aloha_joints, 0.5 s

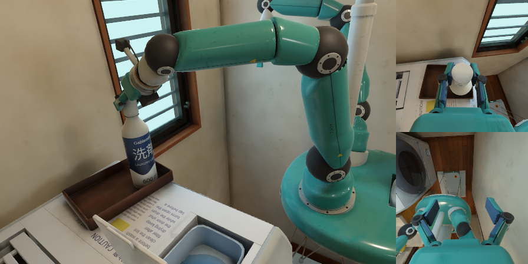R joints -21 10 78 -19 98 19, 413 -198 204, 0 0 -100, 0 -100 0, 96. L joints 36 -2 81 33 55 -65, 493 476 255, 82 -14 -55, -17 -99 0, 35. Torso joints 583. Camera -40 851 457, 57 -69 -44, -80 -60 -10
[0.634, -0.027, 1.413, 0.574, 0.953, -1.129, 0.36, -0.361, 0.177, 1.367, -0.329, 1.718, 0.332, 1.00, 0.583]

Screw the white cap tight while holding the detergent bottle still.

[0.732, 0.204, 1.055, 0.704, 1.430, -1.380, 0.00, -0.363, 0.180, 1.362, -0.330, 1.721, 0.333, 1.00, 0.582]
